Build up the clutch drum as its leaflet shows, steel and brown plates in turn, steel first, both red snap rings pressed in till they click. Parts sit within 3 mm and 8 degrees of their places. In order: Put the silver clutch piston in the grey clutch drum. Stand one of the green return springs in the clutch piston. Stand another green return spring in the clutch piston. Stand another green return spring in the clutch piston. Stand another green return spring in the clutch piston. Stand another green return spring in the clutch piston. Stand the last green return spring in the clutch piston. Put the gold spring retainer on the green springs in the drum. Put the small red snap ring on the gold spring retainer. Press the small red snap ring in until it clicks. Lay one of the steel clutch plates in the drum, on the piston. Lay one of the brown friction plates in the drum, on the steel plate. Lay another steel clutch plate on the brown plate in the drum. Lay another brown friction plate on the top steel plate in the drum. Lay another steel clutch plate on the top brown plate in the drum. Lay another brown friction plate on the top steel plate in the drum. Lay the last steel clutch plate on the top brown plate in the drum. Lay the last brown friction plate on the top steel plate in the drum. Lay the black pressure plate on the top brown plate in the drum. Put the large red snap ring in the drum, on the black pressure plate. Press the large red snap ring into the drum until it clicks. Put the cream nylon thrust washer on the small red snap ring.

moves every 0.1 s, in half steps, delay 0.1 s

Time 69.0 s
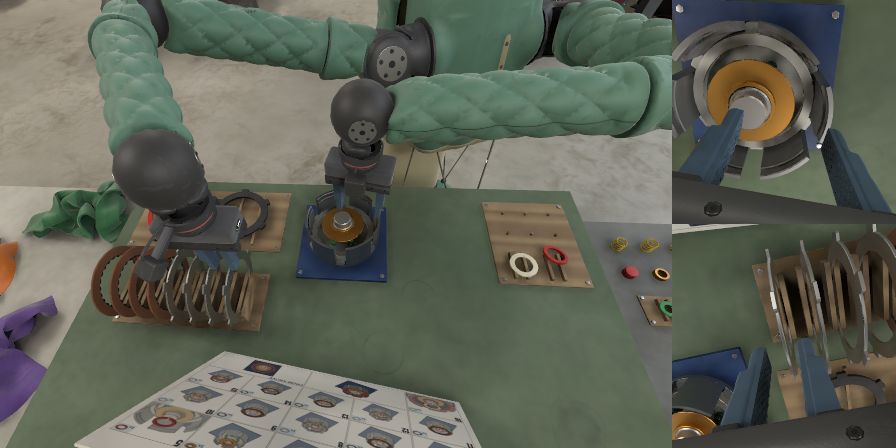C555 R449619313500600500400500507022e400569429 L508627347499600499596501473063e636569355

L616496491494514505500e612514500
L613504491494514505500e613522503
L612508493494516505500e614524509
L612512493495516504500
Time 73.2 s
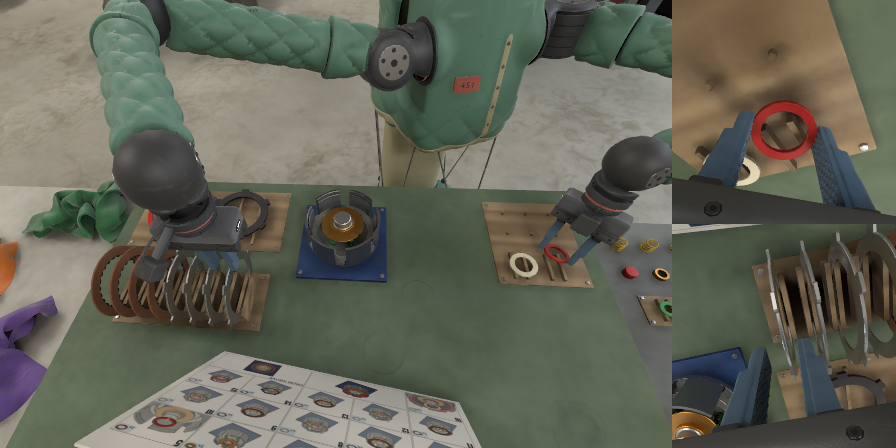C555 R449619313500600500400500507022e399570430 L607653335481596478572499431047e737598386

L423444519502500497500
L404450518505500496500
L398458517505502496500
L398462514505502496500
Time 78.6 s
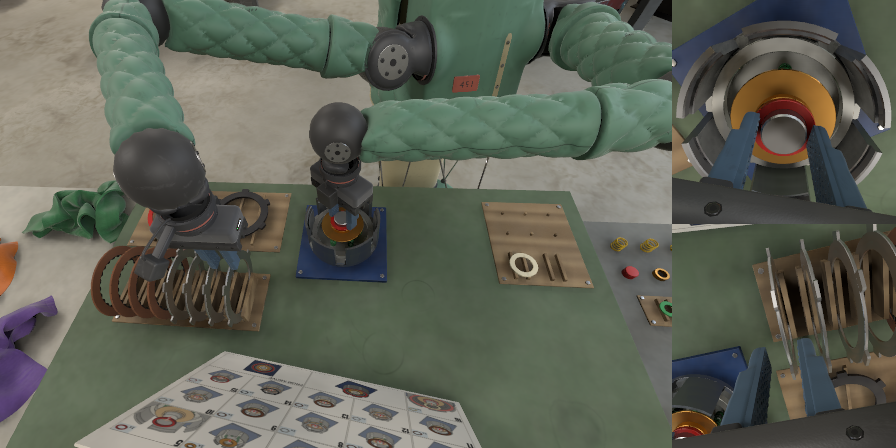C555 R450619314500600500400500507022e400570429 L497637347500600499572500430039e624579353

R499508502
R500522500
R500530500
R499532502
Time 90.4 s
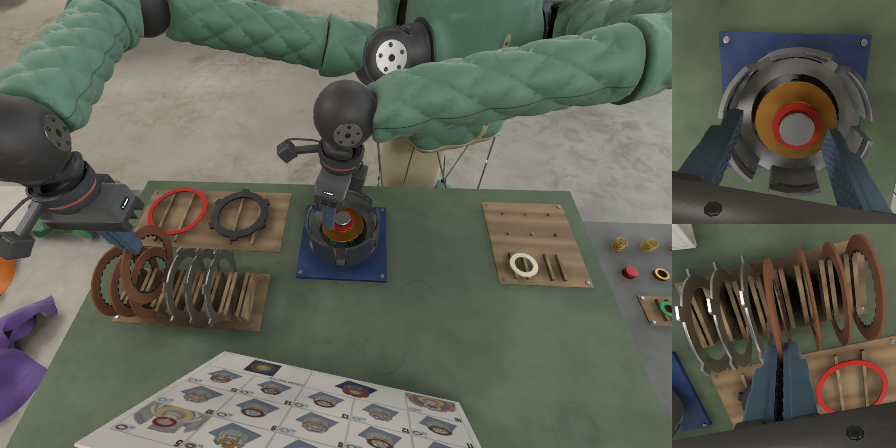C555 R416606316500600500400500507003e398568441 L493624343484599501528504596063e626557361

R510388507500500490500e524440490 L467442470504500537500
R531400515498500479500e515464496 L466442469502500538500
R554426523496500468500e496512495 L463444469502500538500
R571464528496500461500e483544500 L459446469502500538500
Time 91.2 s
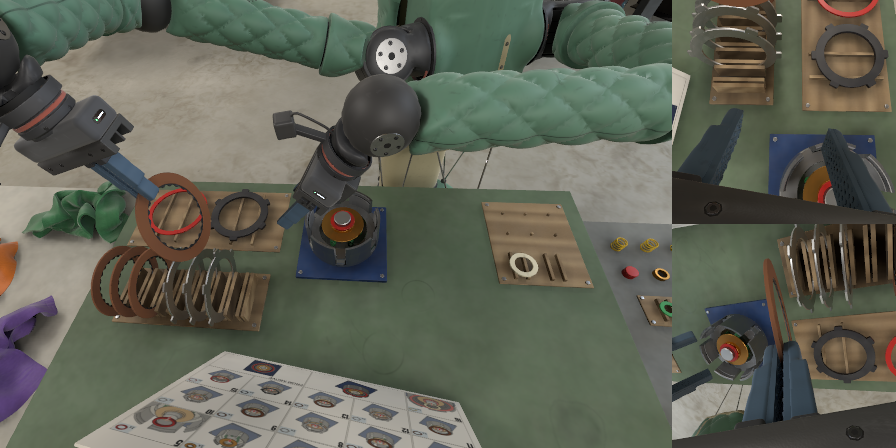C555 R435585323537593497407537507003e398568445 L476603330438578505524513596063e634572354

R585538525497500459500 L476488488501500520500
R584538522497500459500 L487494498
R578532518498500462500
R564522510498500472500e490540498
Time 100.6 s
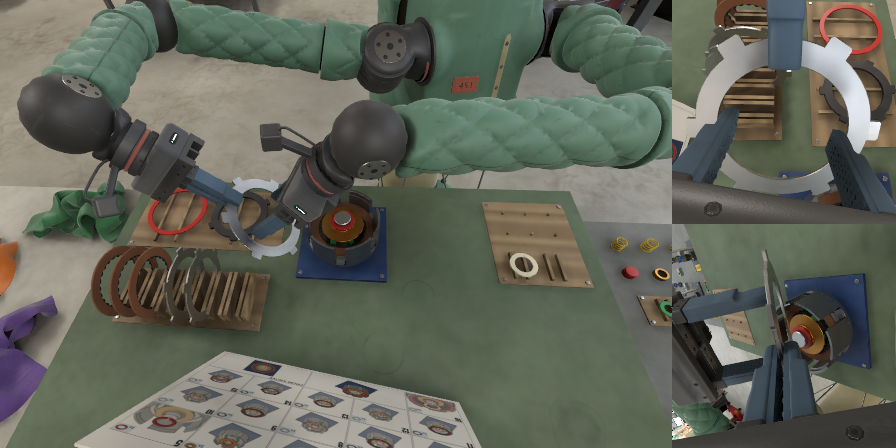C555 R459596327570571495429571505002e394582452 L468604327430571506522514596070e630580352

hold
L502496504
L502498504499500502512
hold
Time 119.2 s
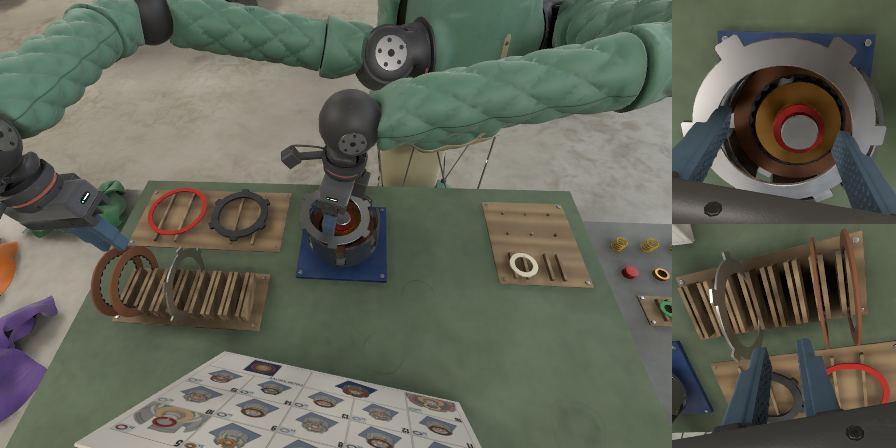C555 R404613318513599500401513507021e396574445 L495629345488599501527502596080e627559360

R470536494500500522500 L513518516498500482500
R487518501499500512500 L507508507500500490500
L504498505
hold
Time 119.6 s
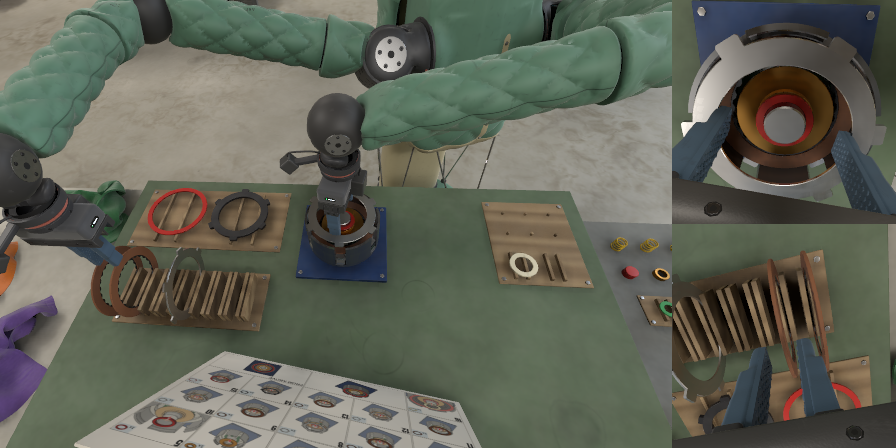C555 R398620317500600500400500507021e396573444 L497633347500600500528500596080e622556362

hold
hold
hold
R502508501 L500508503
R502520504 L502518504
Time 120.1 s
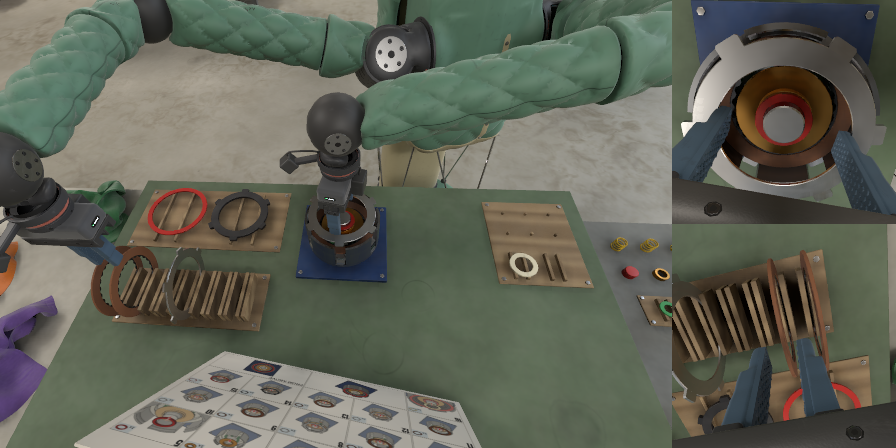C555 R398620317500600500400500507021e397573444 L497633347500600500528500596080e622555362

R502530504 L503526502
R500530503 L502524501
R502524501 L502520501
R502514501 L502514504
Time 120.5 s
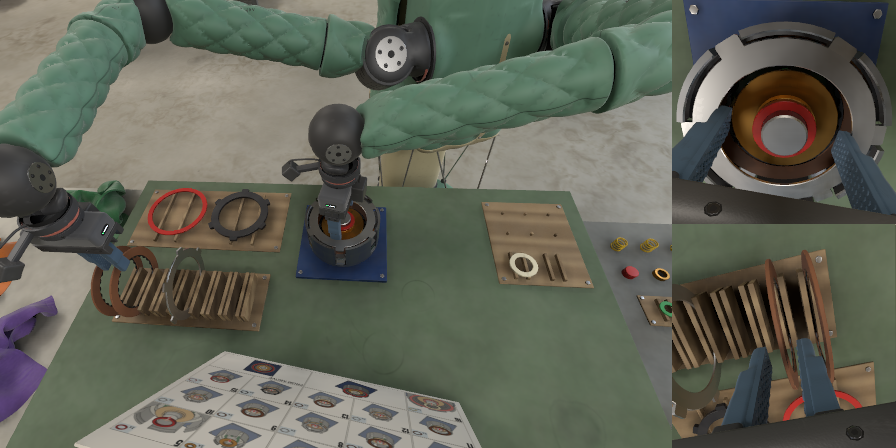C555 R398626317500600500400500507021e396573444 L497638347500600500528500596080e621558361

R502506504
R502498504
hold
R502494501500500500478 L500496503500500500493
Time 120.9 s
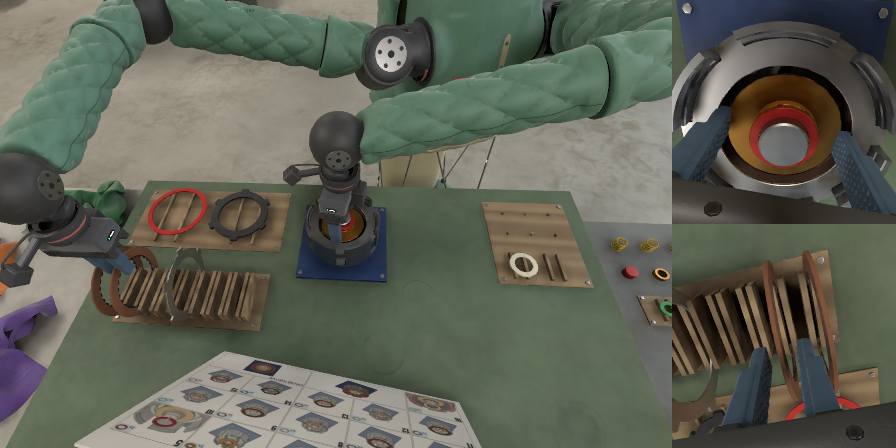C555 R398628317500600500400500507021e396573444 L497640347500600500528500596080e621559361

hold
L502498501500500500493
hold
R502494504 L502494501
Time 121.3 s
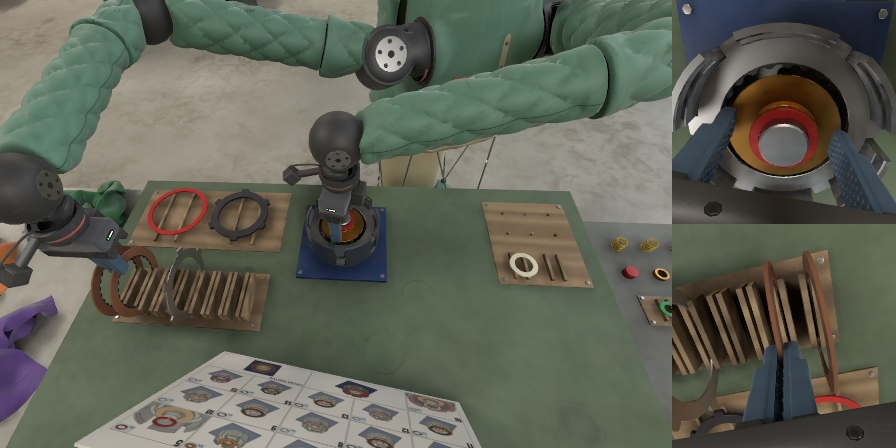C555 R398628317500600500400500507003e396574444 L497640347500600500528500596073e621559361

R502478504 L500478503
R500456503 L499460502500500503500e491492506
R500424503 L492438494499500512500
R502402504 L484424484501500520490
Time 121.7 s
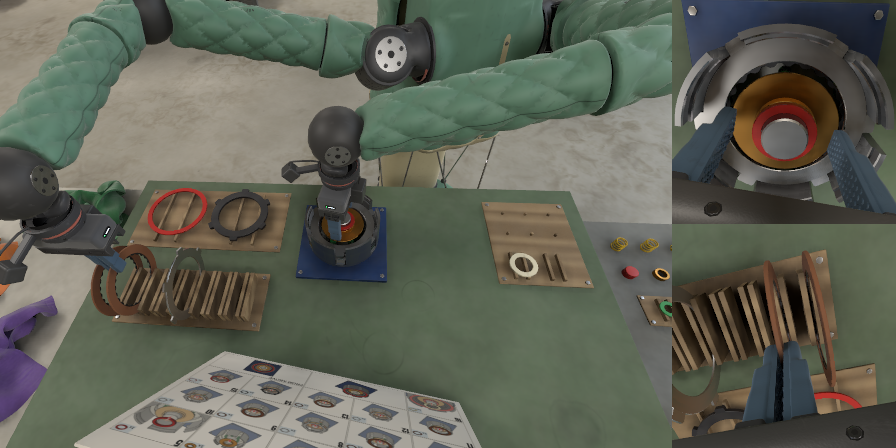C555 R398624317500600500400500507003e396573444 L497637347499600500528500596073e621557361

R505388503e502500472 L477424477501500530500
R508386503500500497500e505492472 L473430472502500536500
R517390507499500487500e514464480 L469438471502500538500
R532398513499500477500e520444492 L465442470504500537500
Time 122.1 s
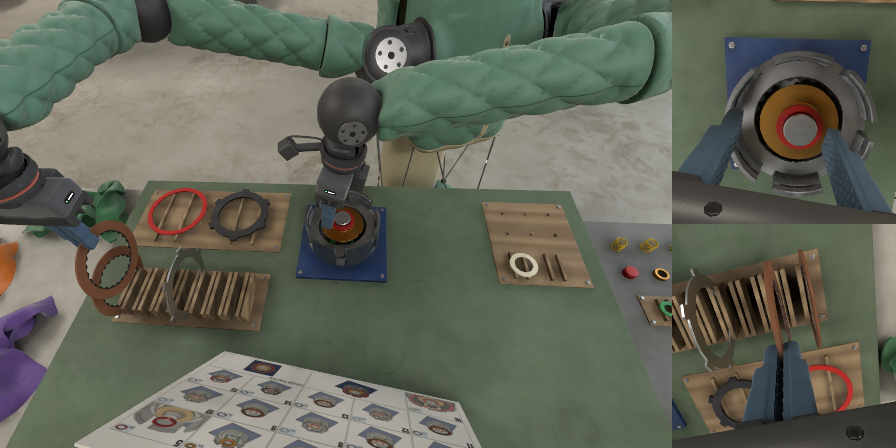C555 R399604317501600500400501507003e397571442 L492622342481598501528504596063e628557360

R560416522496500471500e517452504 L462444471504500537500
R584440527497500466500e504488508 L460444470502500538500
R599474530498500464500e490526508 L461448468502500538500
R605500527496500463500e483544507 L459450464502500538500
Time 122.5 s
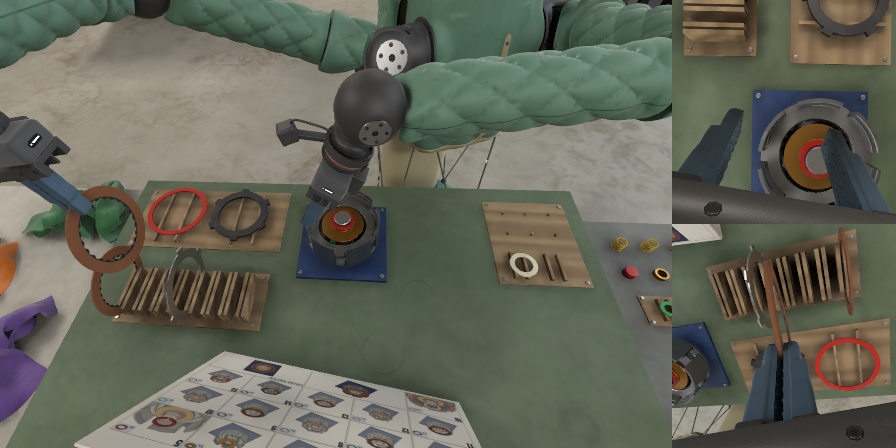C555 R410587321520598498402520507003e400561445 L484611336456590504526509596063e633564357

R609518525498500462500e480552511 L455454466502500536500
R609524525498500462500e483548510 L458460473501500533500
R610528524498500462500e484546509 L465472480501500527500
R609528518496500463500e487542505 L476488488501500520500
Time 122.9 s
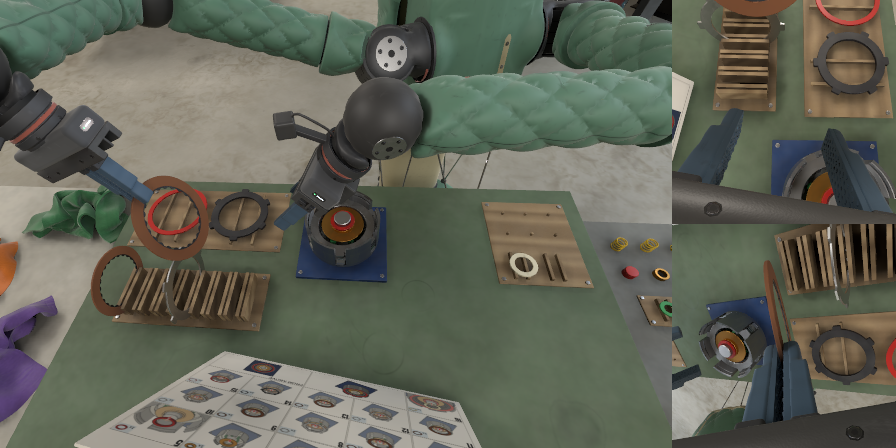C555 R431590325544590497410544507003e398568450 L475602329436577505523513596063e634574354

R608524512498500464500e488540496 L488494496
R602520508499500467500
R583512504498500472500e487548484
R557504503499500480500e489542480
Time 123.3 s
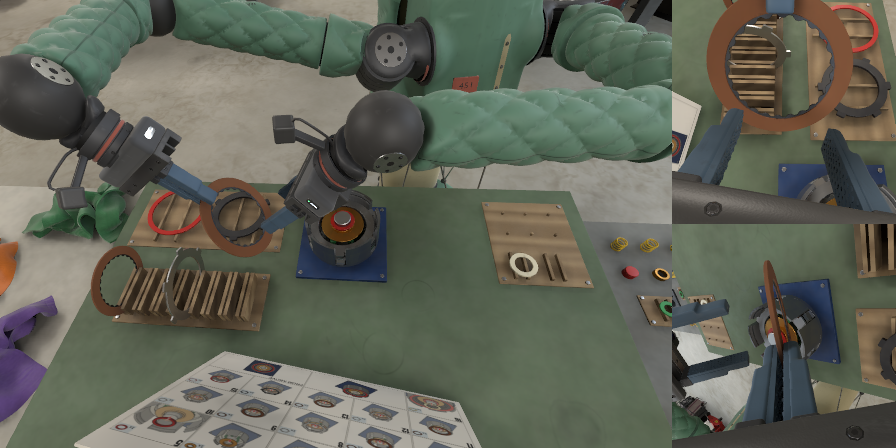C555 R452595327564577495423564506003e396574453 L472601327430571506522515596063e634578353

R530500502500500490500e494526481
Re497514483
hold
hold
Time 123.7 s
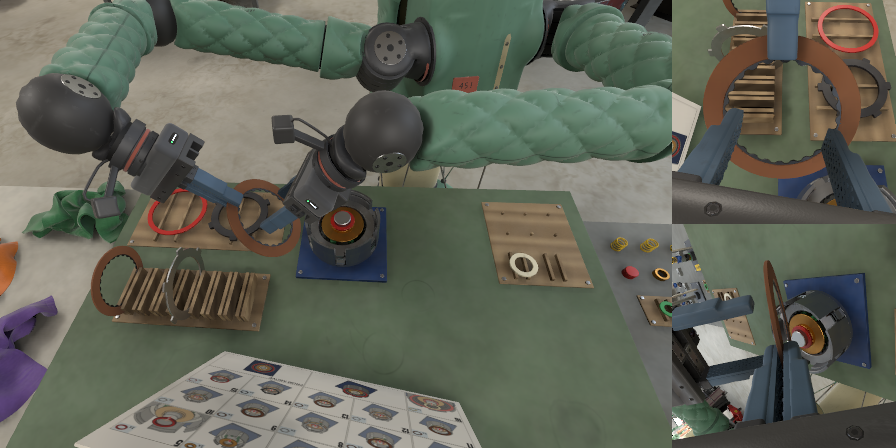C555 R459596327570571495429571506003e394579452 L472601327430571506522515596063e633578353

L499496502
L496498499503502500500
L487506501
L481516503
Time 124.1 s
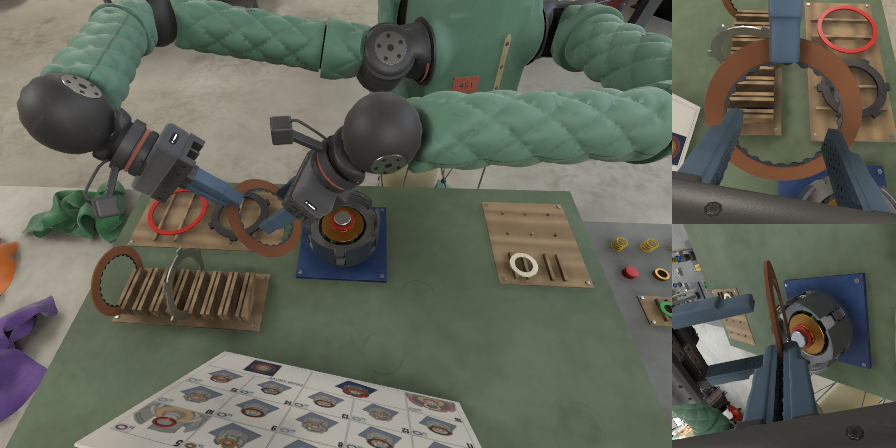C555 R459596327570571495429570506003e394579452 L471601326430571507523513596063e633579353

L479518505
L485514504
L495506504
hold
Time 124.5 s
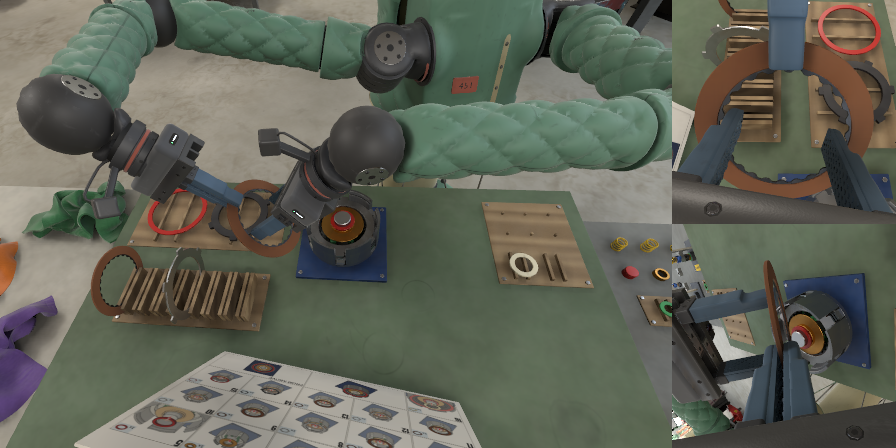C555 R459596327570571495429570506003e394579452 L467605327430571507523513596063e629581352

hold
L500496503499500502512
hold
hold
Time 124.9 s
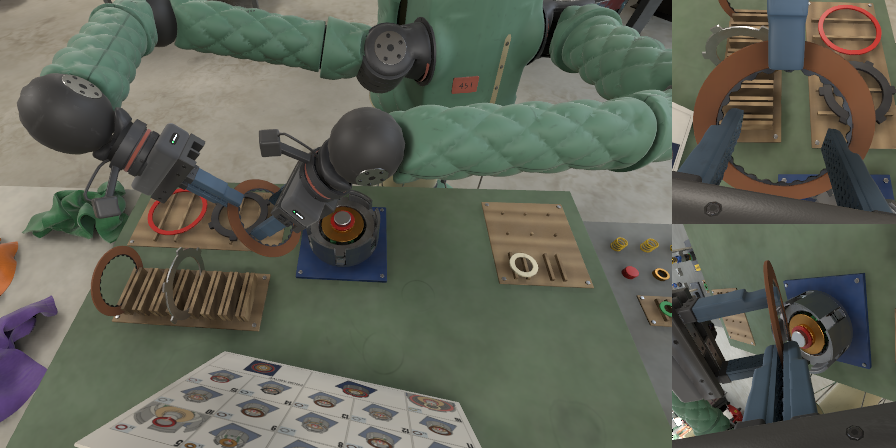C555 R459596327570571495429570506003e394579452 L467605327429570507523514596063e629581352

L502496504
R502496504500500500523
hold
hold
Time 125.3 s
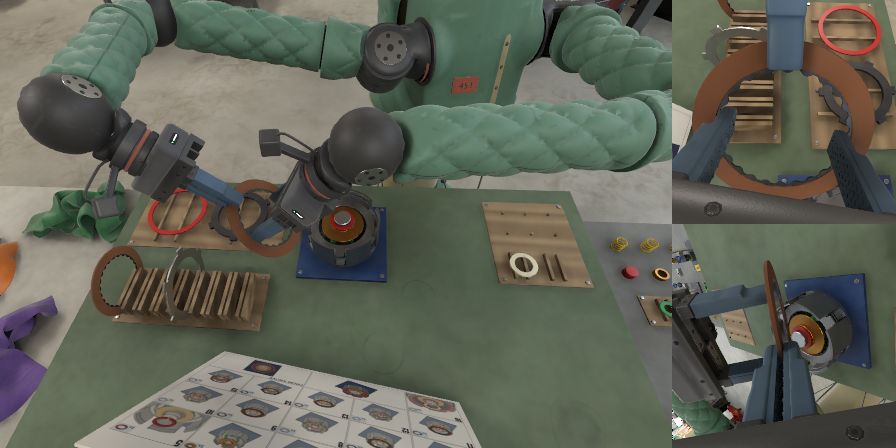C555 R459596327570571495429570506004e394579452 L467605327429570507523514596073e629581352

hold
R500494503 L503498502
R490484503 L513508502
R476476503499500502500 L528522502500500497500
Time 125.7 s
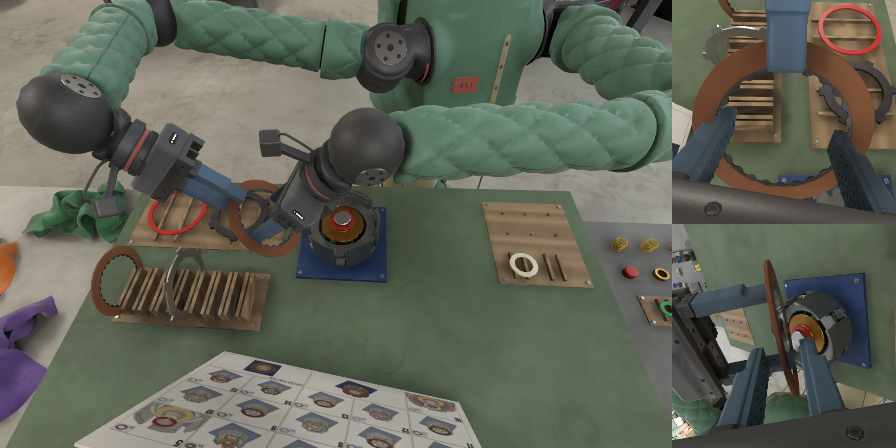C555 R459596327570571495429571506026e394579452 L467606327429570507523514596073e629581352

R451480497500500510500 L546536508500500490500
R434494490501500520500 L557544516498500482500
R433512485502500528500 L555542526498500472500
R439528482502500536496 L549536532495500465500
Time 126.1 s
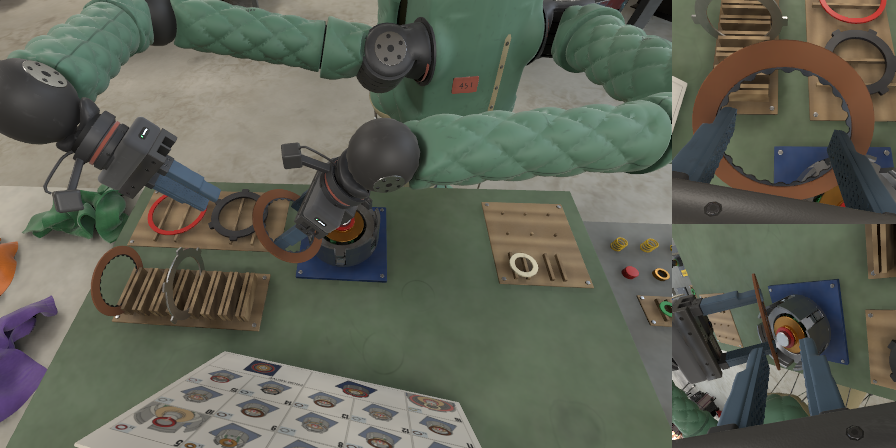C555 R448594326564577495423564506026e395578452 L476614328436576506524512596073e635581352

R447536482502500538500 L544530535495500462500
R449540482502500538500 L542528537498500462500
R455540481502500538500 L541526539498500462500
R458542480502500538500 L540526540498500462500
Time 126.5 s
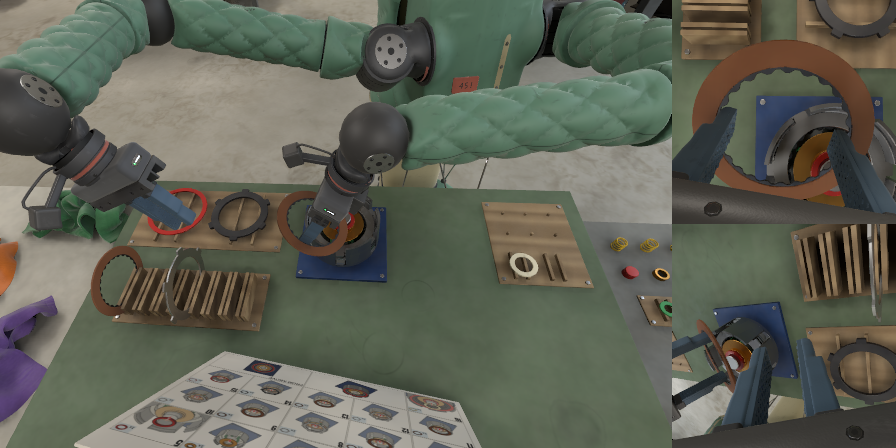C555 R437602322542591497410542507022e395576447 L485621335458590504527508596073e634570355

R458546483502500538500 L540526540496500463500
R460546484501500537500 L539528539496500463500
R463546484502500536500e506492467 L536528540496500463500
R469542485501500533500 L532526537497500466500
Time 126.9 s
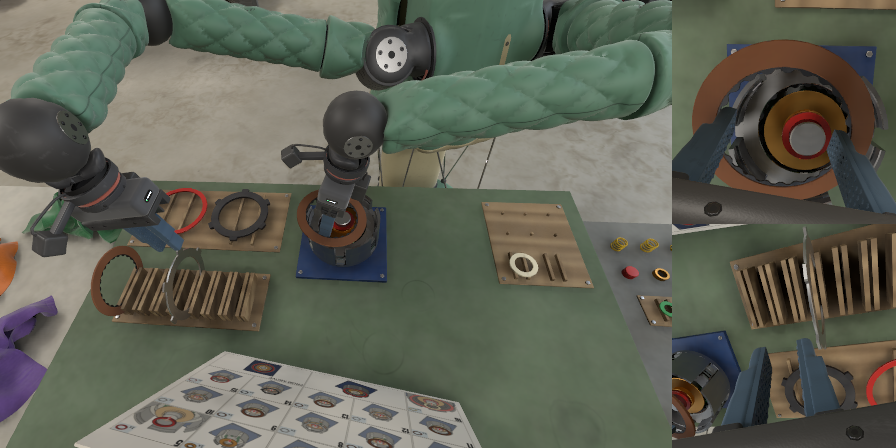C555 R428612317517598499402517507022e396574443 L493627343482598502528503596073e629561359

R478536490502500528500 L525524527497500473500e454484514
R488524496501500520500 L515518518498500482500e459492510
R496510499
L502500504500500497500
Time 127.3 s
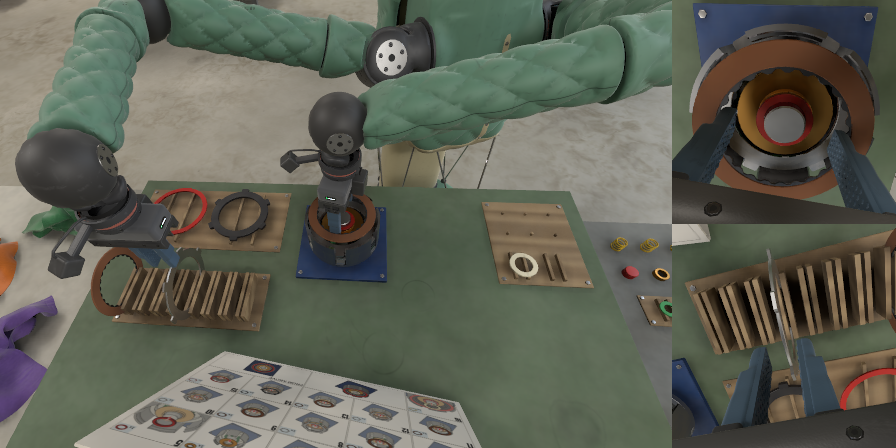C555 R424619315500600500400500508022e398571439 L497632347499600500528500596073e622555362

hold
hold
hold
R502508504 L502506504
R502520504 L502518504
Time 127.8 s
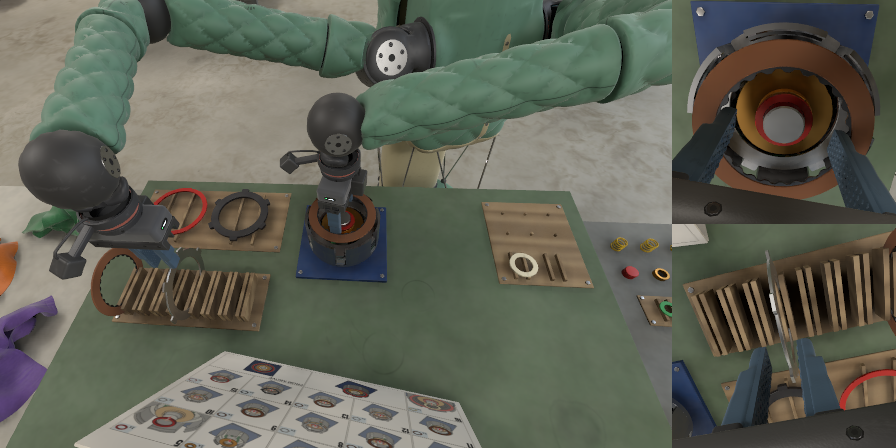C555 R424619315500600500400500508022e398571439 L497633347500600500528500596073e622555362

R502530504 L502526504
R500530503 L502526501
R500524503 L502520501
R500516503 L502514504
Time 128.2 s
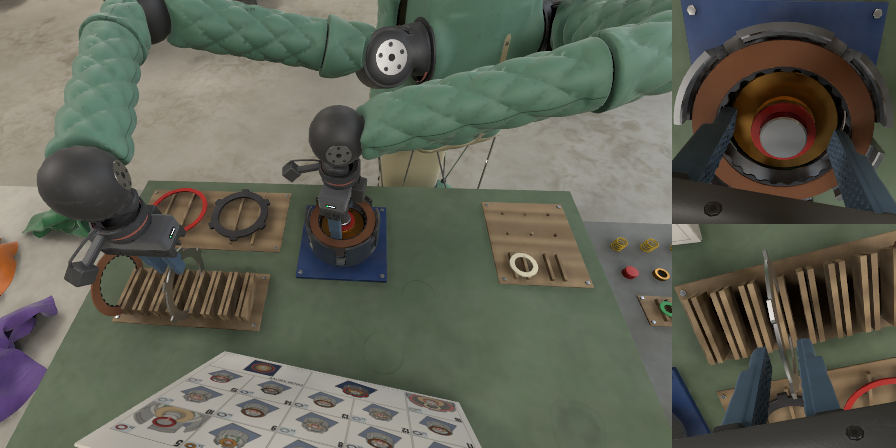C555 R424626315500600500400500508022e397571439 L497638347500600500528500596073e621557361

hold
R502498504
hold
R502496501499500502478 L500496503500500500493
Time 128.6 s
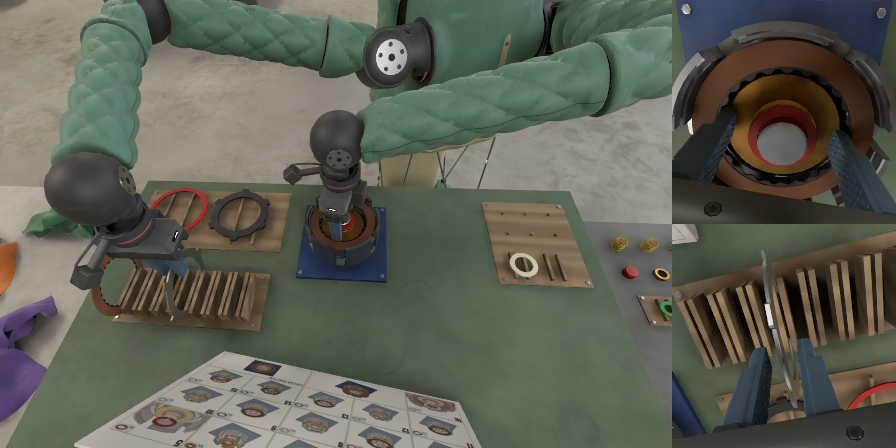C555 R424627315500600500400500508022e397571440 L497640347500600500528500596073e621558361

R502496501
hold
L502498501
hold
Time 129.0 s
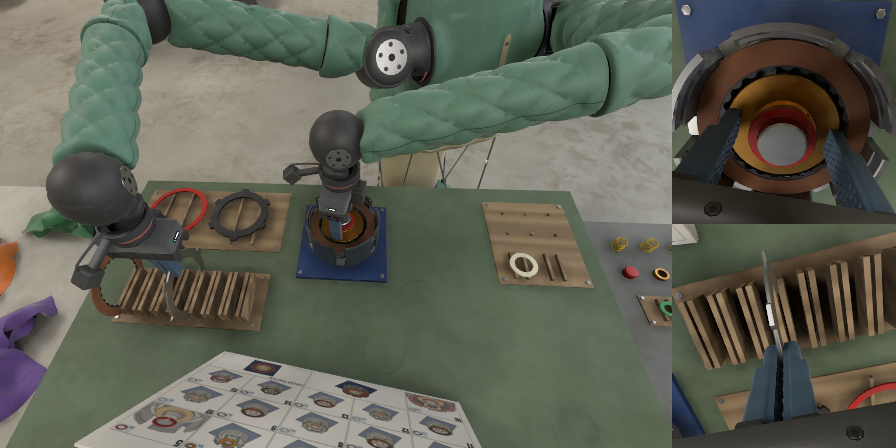C555 R424627315500600500400500508002e397571440 L497640347500600500528500596066e621558361

hold
R500488503 L502488504
R500470503 L500470503
R502444504 L497448498501500506500
R502418504500500500500 L488430489501500516500
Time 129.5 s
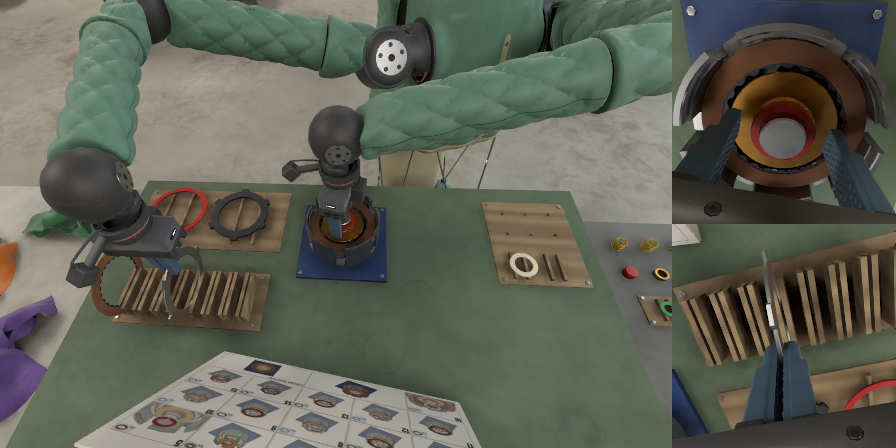C555 R424624315500600500400500507002e397571440 L497636347500600500528500596066e621557361

R504402505500500493500 L480424479502500526504
R504396508499500484500 L474428474501500533500
R506404516498500474500 L469436471502500536500
R511414530497500469500 L466440472502500538500
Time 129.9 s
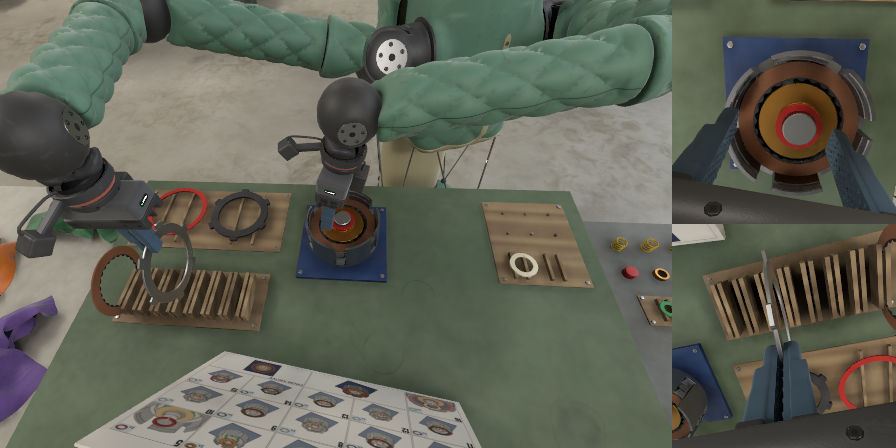C555 R424605316507600499401507508002e398571439 L492622343481598502528504596070e627557360

R529436539498500464500 L464442468502500538500
R547460545496500463500 L465444470504500537500
R563480542496500463500 L461446468504500537500e504544483
R574494534498500464500 L460448467502500538500e500548483
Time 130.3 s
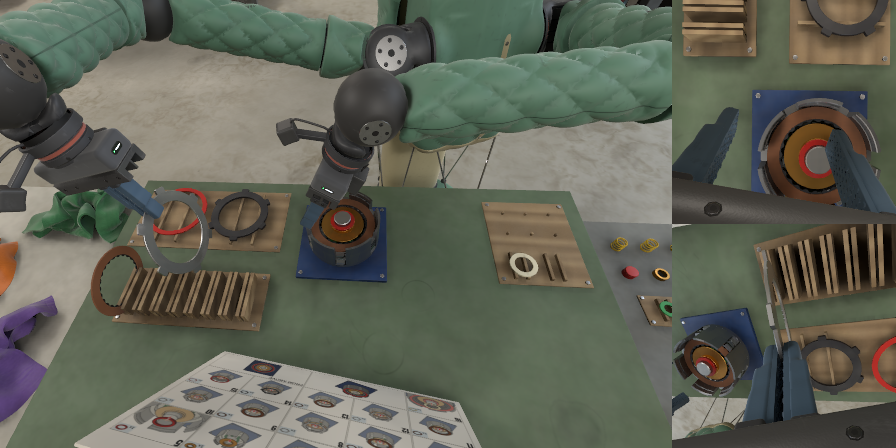C555 R431595324532595497405532507002e396573446 L484611336457590504527508596070e633564357

R580502525499500463500 L458450466501498537500e493554483
R582504516498500462500 L459458469502500536500e485560482
R581504510498500462500 L461468472501500530500e481558485
R579502506498500464500 L468482483501500523500e479550488
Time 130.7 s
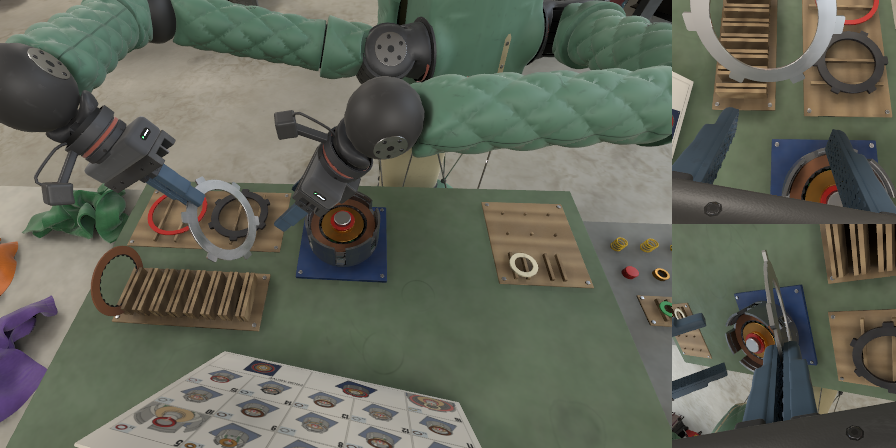C555 R446595328555584496417555507002e395577451 L476602329436576505524513596070e634572354

R567500503498500472500 L480492493500500514500
R550498501498500479500 L493496500500500507500
R532496503498500486500
hold
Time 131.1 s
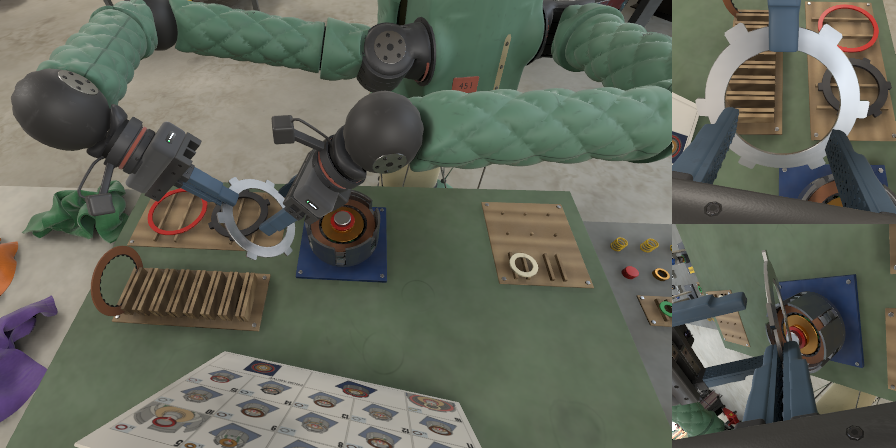C555 R458596328569572495428569506002e394581452 L472601327430571506523515596070e633578353

R503496502500500497500
hold
R502496501
hold
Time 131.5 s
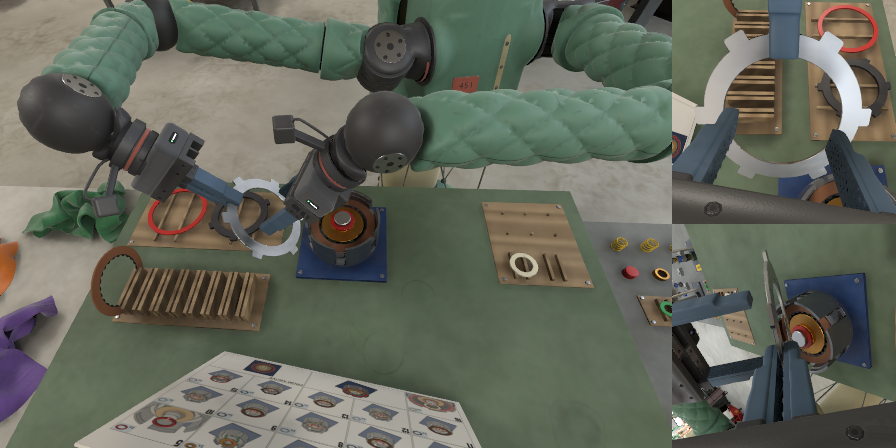C555 R459596328571571495430571505002e394582452 L472601327429571506522515596070e633578353

L502496504
R503496502
hold
hold
R502494504
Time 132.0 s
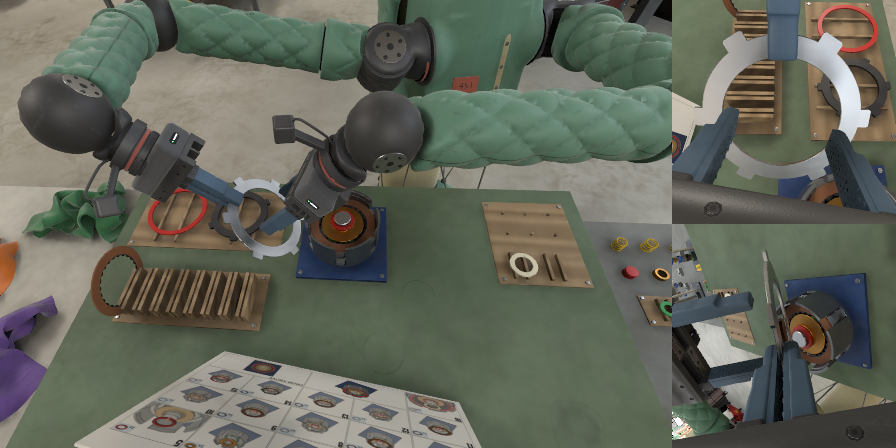C555 R459596327571571495430571506002e394582452 L472601327429571506522515596070e634578353

hold
L500498503
L490506503
L479514502
L476518503
L483514503
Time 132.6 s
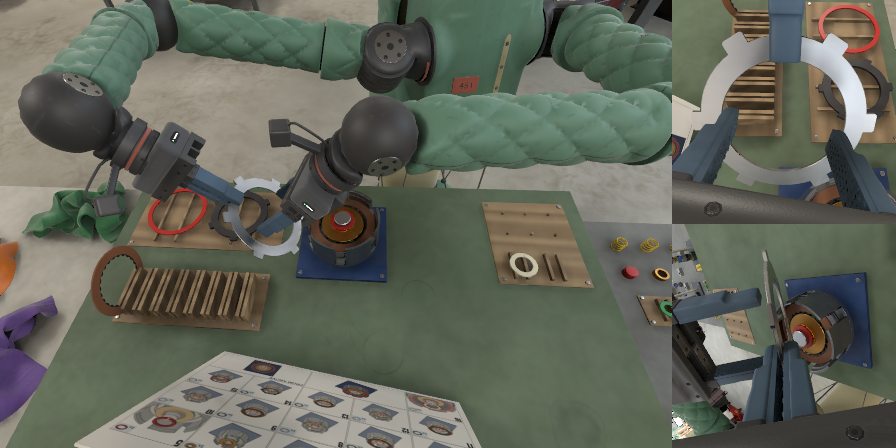C555 R460596328570571495429571506002e394582452 L470603327429571506523515596070e631579353

L493504503
hold
hold
L503496502500500500512
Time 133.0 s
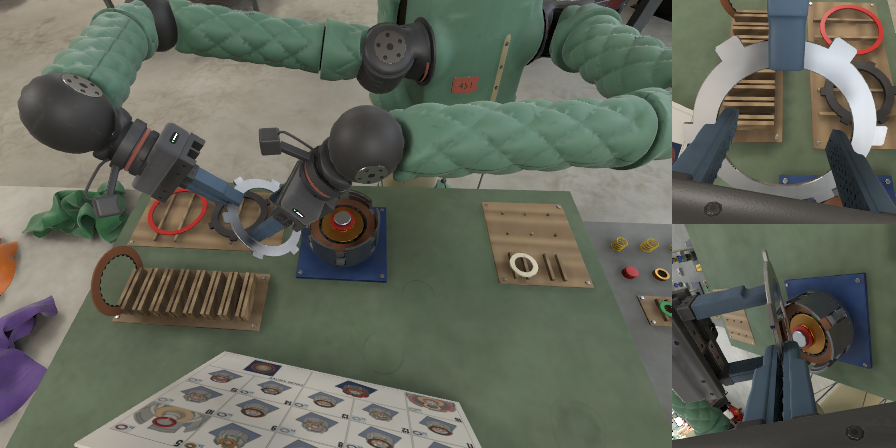C555 R459596328571571495430571506002e394582452 L467605327429571506522515596070e629580352

hold
hold
hold
R502496504500500500523
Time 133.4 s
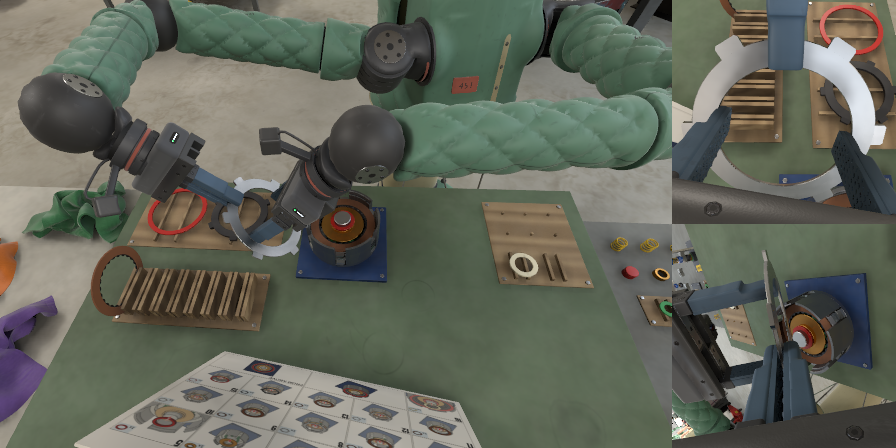C555 R459596328571571494430571506002e394582452 L467605327430571506523515596080e629580352

hold
hold
hold
hold
hold
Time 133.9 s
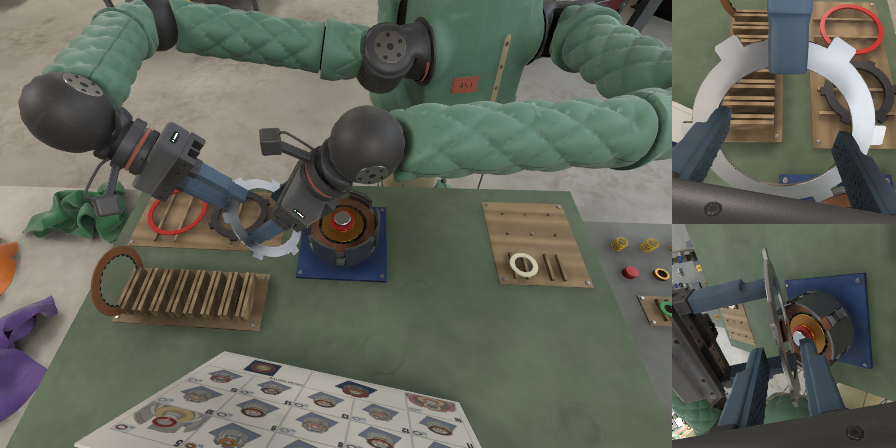C555 R459596328571571494430571506025e394582452 L467605327430571506523515596080e629580352

R499494502 L504498505
R488482504 L515508503
R471470504 L528522502498500499500
R438466501500500507500 L546536508500500490500
R409474497501500516496 L556544517499500480500
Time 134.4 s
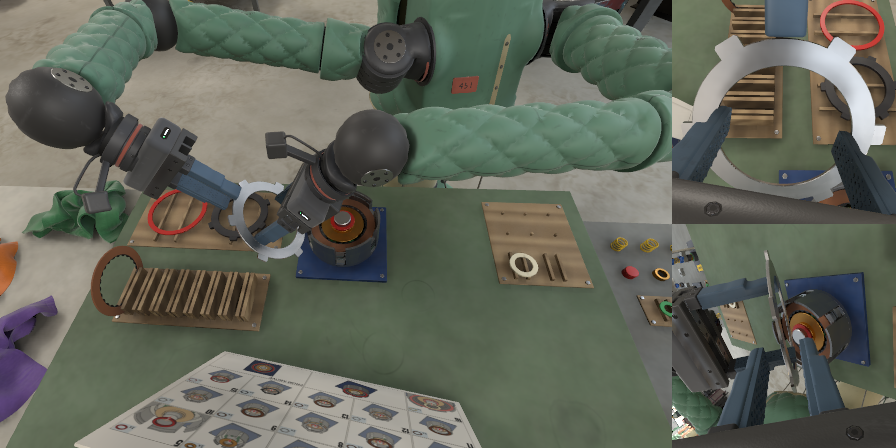C555 R456593328571571494430571506025e394581452 L470608327430571506523515596080e632581352

R393492493502500526500e503490478 L555542526498500472500
R388512490503498534500e504486473 L547534530497500466500
R392528488502500538500 L541528536496500463500
R391536485503500541500 L542528537498500462500
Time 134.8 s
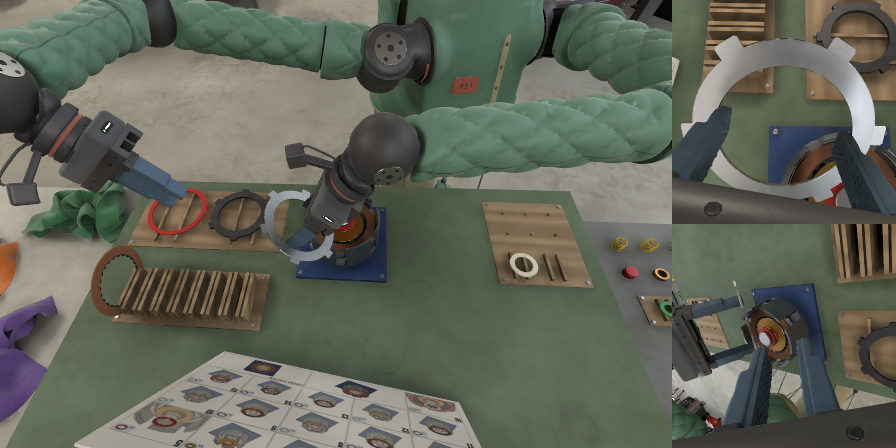C555 R436592326559581496419559506021e395579451 L480617331443582505525512596080e636575353

R392544483503500541500 L543528540498500462500
R397550484503500541500 L543526540498500462500
R401554484501500540500 L539524539496500463500
R403556486503500541500 L540526540496500463500
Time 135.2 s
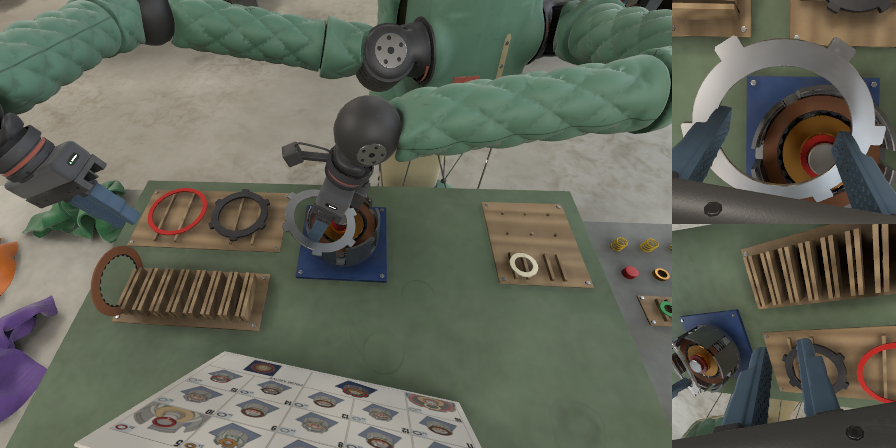C555 R414601322535594498407535507021e395576448 L488623338467594503527507596080e632565357

R408560485503500541500 L536528540496500463500
R415562485502500538500 L534528536497500466500
R439556489501500530500 L523522526498500474500
R462542495501500523500 L515516518500500483500
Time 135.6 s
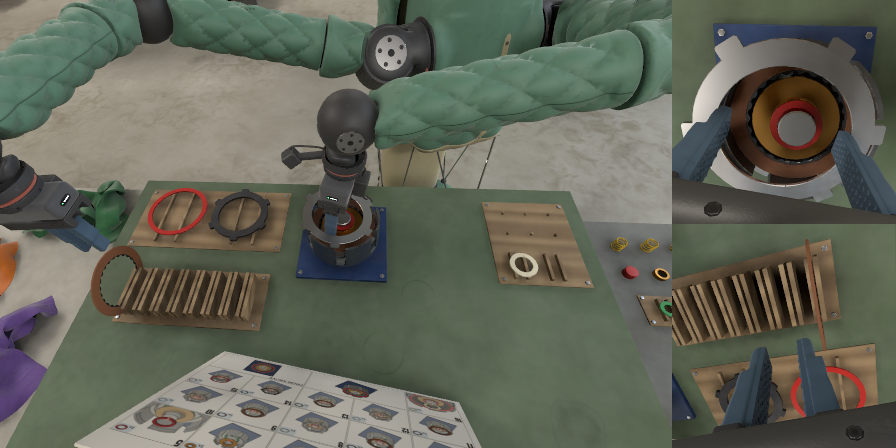C555 R395613319510600500401510508021e396574445 L496630345491600500528502596080e626557361

R486522500 L506508509500500490500
L504500505
hold
R502496501
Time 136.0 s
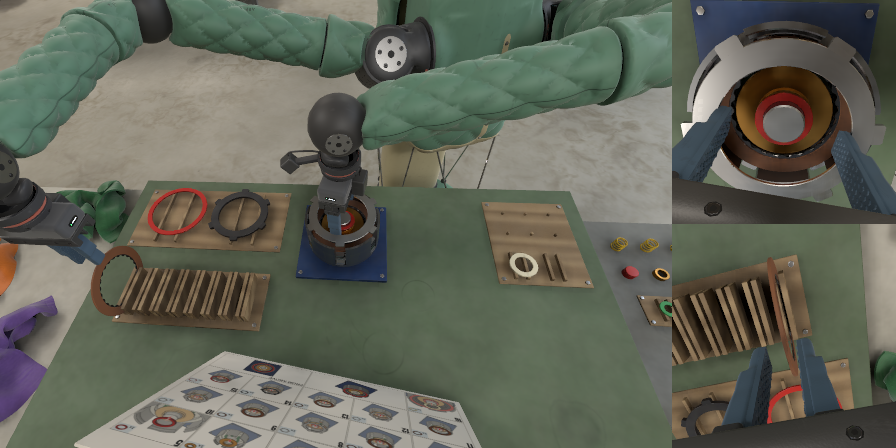C555 R390620318500600500400500508021e396573444 L497633347500600500528500596080e622556362

hold
R500500503 L500498503
R500508503 L499506502
R500518503 L499516502e480514498
